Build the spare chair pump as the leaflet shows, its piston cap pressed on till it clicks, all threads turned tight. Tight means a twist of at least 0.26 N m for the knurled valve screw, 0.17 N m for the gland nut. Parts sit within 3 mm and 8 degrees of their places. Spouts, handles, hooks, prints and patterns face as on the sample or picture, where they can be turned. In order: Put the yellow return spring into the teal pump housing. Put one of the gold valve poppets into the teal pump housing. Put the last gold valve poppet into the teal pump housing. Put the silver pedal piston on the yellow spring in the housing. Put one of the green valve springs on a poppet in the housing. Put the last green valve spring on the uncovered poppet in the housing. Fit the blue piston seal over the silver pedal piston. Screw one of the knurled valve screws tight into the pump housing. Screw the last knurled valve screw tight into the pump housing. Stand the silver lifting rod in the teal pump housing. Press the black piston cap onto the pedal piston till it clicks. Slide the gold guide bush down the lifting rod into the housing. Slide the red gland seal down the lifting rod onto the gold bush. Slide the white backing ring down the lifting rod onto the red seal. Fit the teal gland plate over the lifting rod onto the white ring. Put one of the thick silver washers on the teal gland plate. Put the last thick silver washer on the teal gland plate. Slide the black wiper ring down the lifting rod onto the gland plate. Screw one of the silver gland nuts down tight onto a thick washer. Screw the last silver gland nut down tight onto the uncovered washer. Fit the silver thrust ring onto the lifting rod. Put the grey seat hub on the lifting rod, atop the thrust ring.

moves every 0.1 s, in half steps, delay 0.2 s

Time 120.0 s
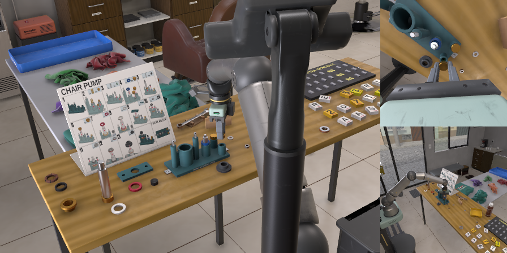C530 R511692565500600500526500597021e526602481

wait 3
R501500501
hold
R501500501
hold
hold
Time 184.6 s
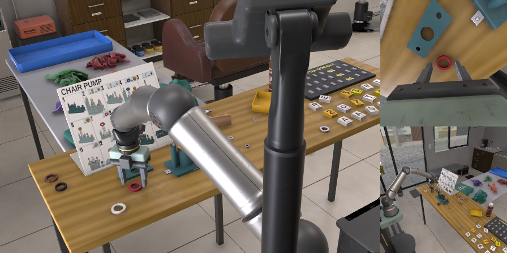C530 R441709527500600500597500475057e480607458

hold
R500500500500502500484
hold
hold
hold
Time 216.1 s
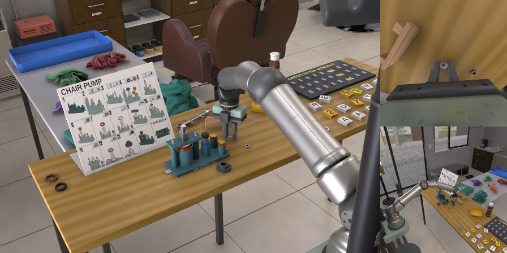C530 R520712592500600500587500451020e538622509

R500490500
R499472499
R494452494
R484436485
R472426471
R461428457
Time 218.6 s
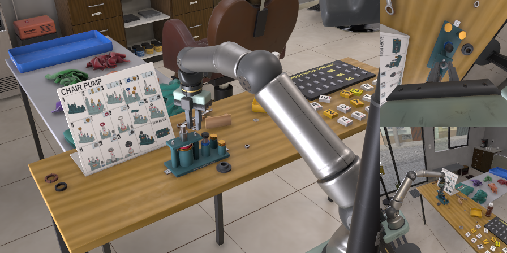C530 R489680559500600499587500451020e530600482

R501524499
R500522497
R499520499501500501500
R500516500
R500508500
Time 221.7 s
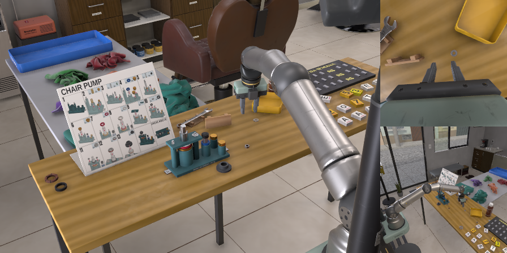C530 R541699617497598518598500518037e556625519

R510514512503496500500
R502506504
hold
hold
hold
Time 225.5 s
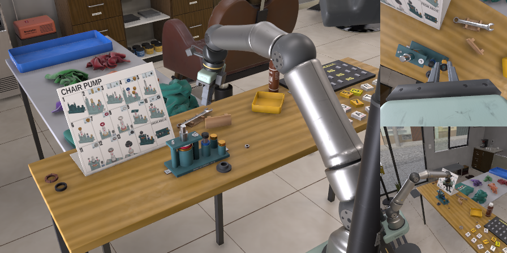C530 R498666576482598509546500589018e550595492

R423490424500462500500
R425510425499462501500
R430532431499466501500
R445554445500474500500
R467566465500484500500
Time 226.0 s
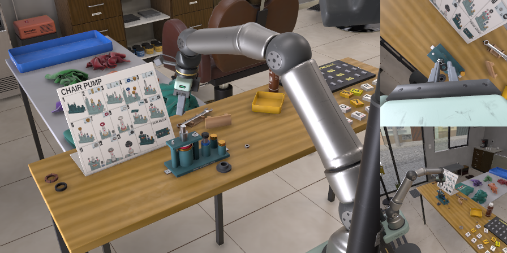C530 R477665556479598502511500599018e546592486

R484560482500492500500
R494540494500496500500
R499522499
R501510501
hold
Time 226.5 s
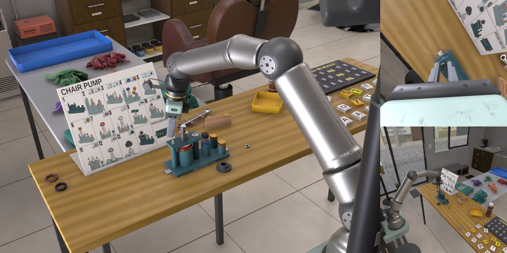C530 R470678549480598500499500600018e542594486

R500500500
hold
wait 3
R500510500
R501518499
R501522499
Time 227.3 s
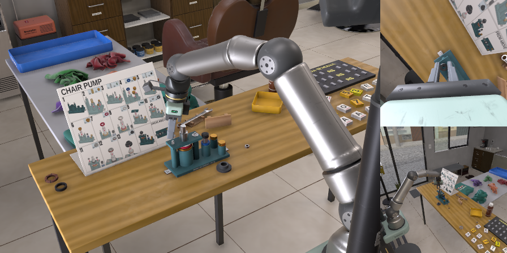C530 R470679549479598500500500600018e541595486

R501522499
R500520500
R500516500
hold
hold
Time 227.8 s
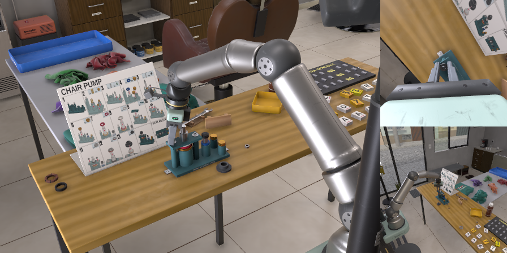C530 R470685548480598500500500600018e541596487

hold
R500500500500500500512
hold
hold
hold
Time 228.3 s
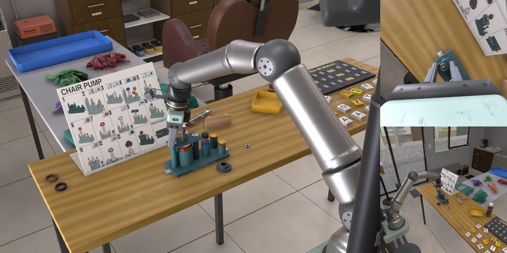C530 R470686548479598500500500600030e541596487

R500496500
R500486500
R490474499500500503508
R472466495500502503500
R455470493499504501512
R442482489500504503500
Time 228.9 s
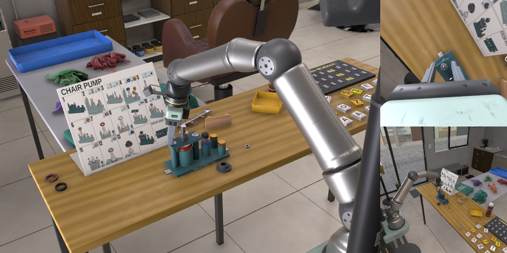C530 R468682548478598500500500600038e541595487

R446492490500504503503e466516492
R462496491501504501500e474512492
R480498495e489508497
R494500500e497504500
hold
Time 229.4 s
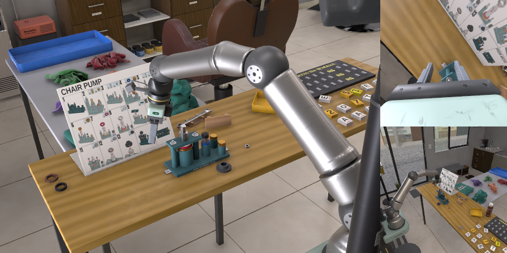C530 R456678546477597501504500600053e534599485

hold
hold
B500504500
B500513500
B500526500
B500539500
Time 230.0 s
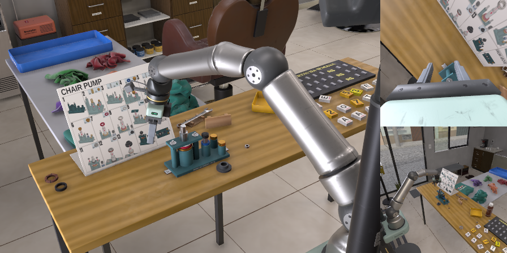C530 R455678545477597501504500600053e533599485

B500549500
B501556499
B501560499
B499561500
B500559500
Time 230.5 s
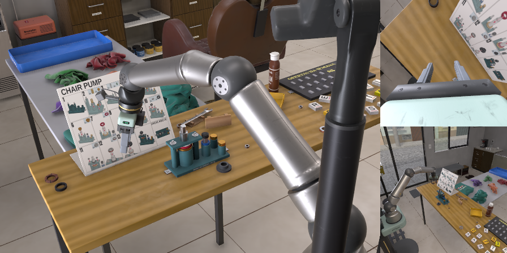C530 R433678533477597501504500600053e514599474

B501554500
B500546499
B500535499
B500522500
B500509500
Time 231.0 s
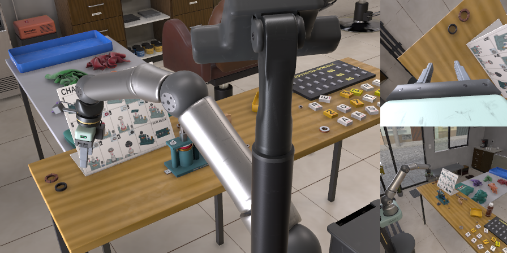C530 R408678518477597501504499600053e488599458

hold
hold
hold
hold
hold
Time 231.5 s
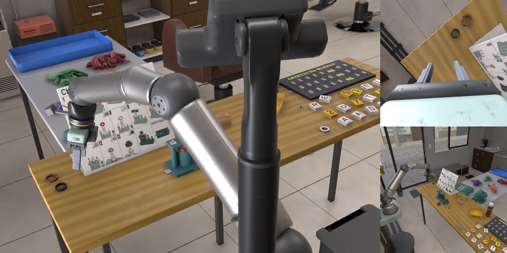C530 R405678516477597501504500600053e483599456

R494506503500502500500
R486512509500504503500
R474522516500506503500
R461532524500510506500
R446546531502512507500
R439552535500514508500
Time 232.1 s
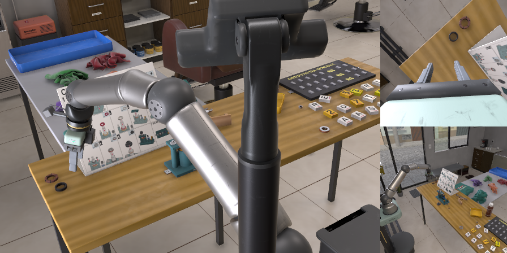C530 R401682519475597502508500600053e480602457

R434556537500516508500
R437556537502516510500
R447552530503514508500
R461546524503510506500
R478532515502506504500
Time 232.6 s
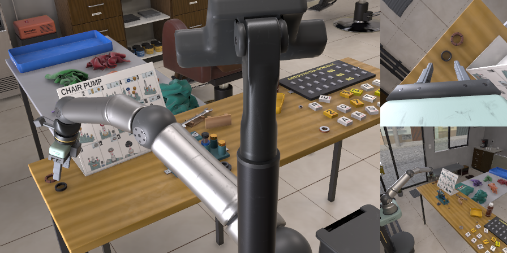C530 R384696529469595507522500598053e469622464

R490520507
R497508503
hold
R500502500
hold
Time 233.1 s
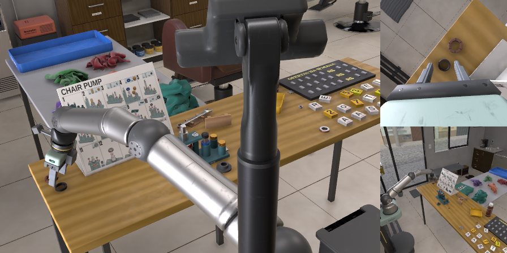C530 R380703531467594509525500597053e466632467

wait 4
R501500501
hold
R501500501
hold
hold
R500506500
R500516500
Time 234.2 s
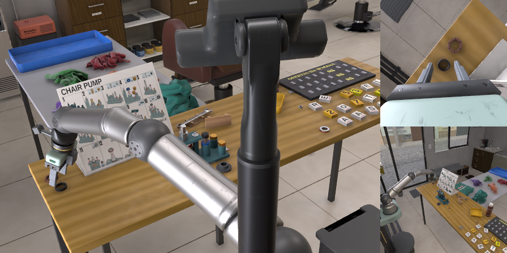C530 R380703532467594509525500597053e466632467

R500528500
R500532500
R500528500
R500520500
R500510500
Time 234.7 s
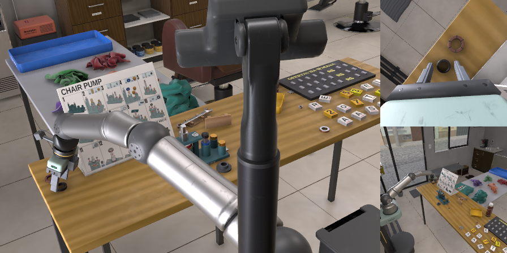C530 R380709532467594509525500597053e465634467

hold
R500500500500500500483
hold
hold
hold
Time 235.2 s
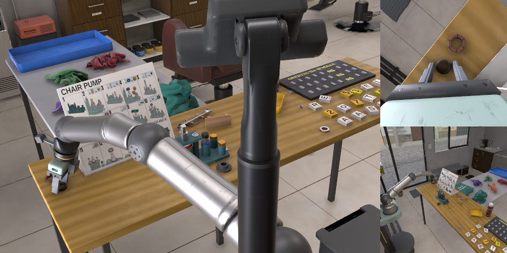C530 R380711532467594509525500597036e465635468

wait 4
R500500500500500500504
hold
R500500500500500500494
R500500500500500500495
hold
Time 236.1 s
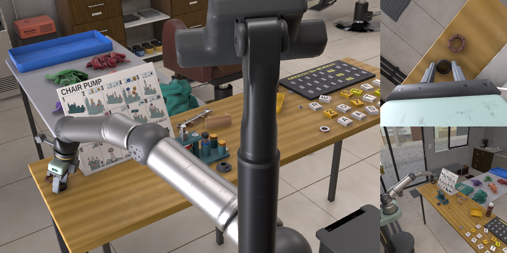C530 R380711532467594509525500597040e465635468

hold
hold
hold
R500494500
R503484500
R514472502500502500500
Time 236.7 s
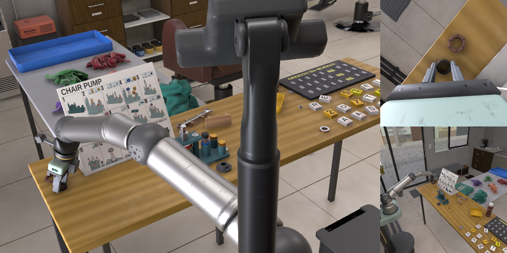C530 R380711532467594509525500597035e465635468

R534460508500504500500
R556448514500506500500
R571440518500506500500
R583438521500506500500
R585440521500508500500
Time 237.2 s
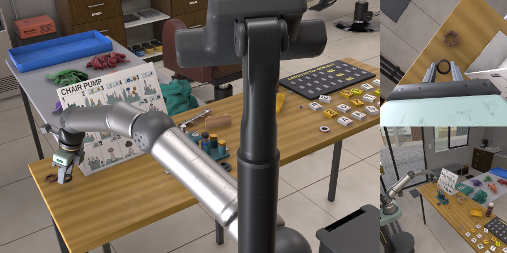C530 R387702533467594510528500596035e470624467

R585442521499508499500
R588444520499508499500
R590446522500508500500
R590448522500508500500
R592454522499508499500
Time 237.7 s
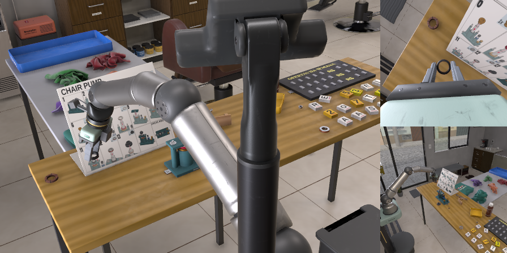C530 R411686539468594512535500594035e485605465

R597458523499508499500
R597464523500508500500
R598470524500510500500
R601476524499510499500
R601480524499510499500e538478489
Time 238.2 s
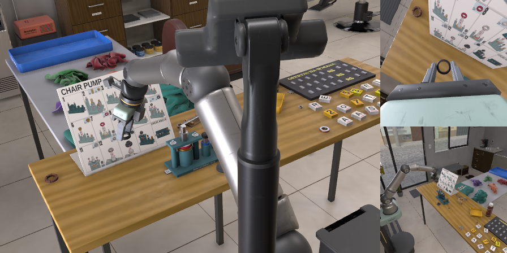C530 R437673545469594515542500591035e500594461

R601484524500508500500e537482491
R601488524500508500500
R595494525500508500500
R581498519500508500500
R560502513501506499500
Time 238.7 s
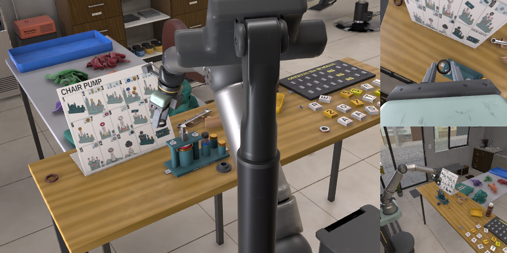C530 R465668551470594517550500587035e512588459

R536508509
R516510504499502499500
R506506503
hold
hold
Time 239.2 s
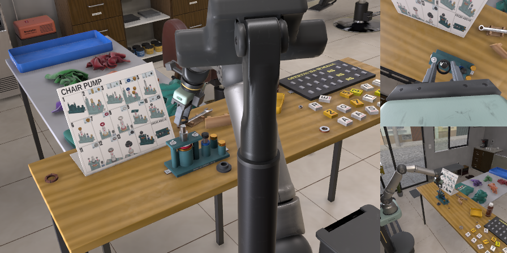C530 R479669554471594519554500584035e517587459

hold
hold
R499510499
R499522499
R500534500
R501538501501500501500
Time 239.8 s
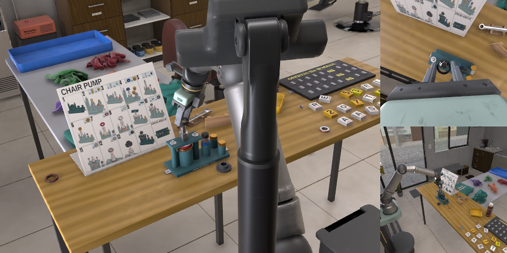C530 R479671554472594518554500584035e517587460

R500530500501498501500
R500518500500494500500
R500508500500488500500
R500504500500482500500
R500504500500476500500
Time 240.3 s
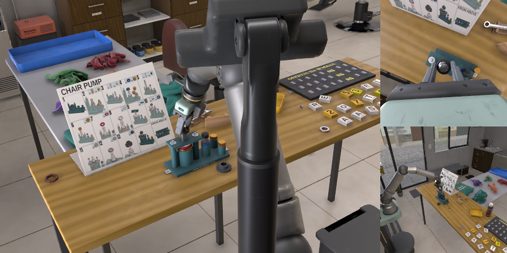C530 R479678554470594518551500586035e517589462

R499504499500472500500
R500504500500472500500
R500508500500474500500
R500522500500486500500
R500532500500496500500
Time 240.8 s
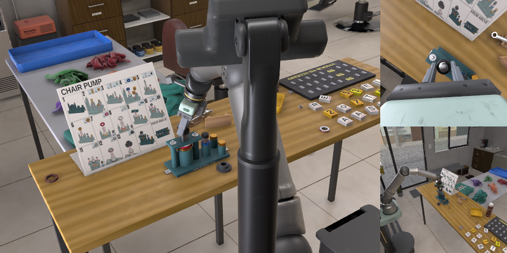C530 R479679554467594510529500596036e520591466

R500528500
R500518500
R500508500
hold
hold
